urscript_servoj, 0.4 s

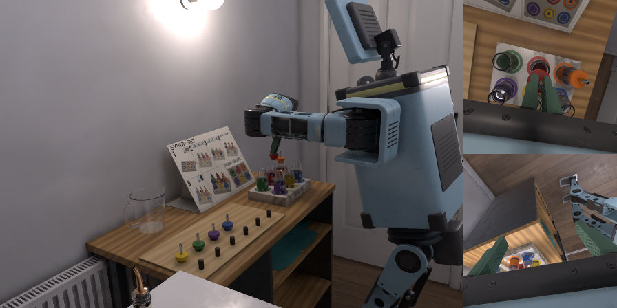R joints 145 93 -118 125 -72 93 130, 313 -394 1095, 2 25 -97, -100 8 0, 110. L joints 105 11 -89 91 72 -90 -93, 511 -3 1054, 32 3 -95, 13 -99 1, 8. Torso joints 492. Base. Camera -429 1278 1470, 66 -71 -26, -74 -67 -5
servoj([2.5370, 1.6247, -2.0633, 2.1856, -1.2623, 1.6222, 2.2617]) # right
rq_move(0) # right
servoj([1.8302, 0.1934, -1.5472, 1.5803, 1.2591, -1.5705, -1.6249]) # left
rq_move(237) # left
set_torso([0.492])
set_base([0.000, 0.000, 0.0000])

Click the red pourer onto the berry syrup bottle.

servoj([2.5364, 1.6259, -2.0640, 2.1844, -1.2625, 1.6214, 2.2595]) # right
servoj([1.8163, 0.1782, -1.5812, 1.5624, 1.2425, -1.5316, -1.6160]) # left
rq_move(255) # left
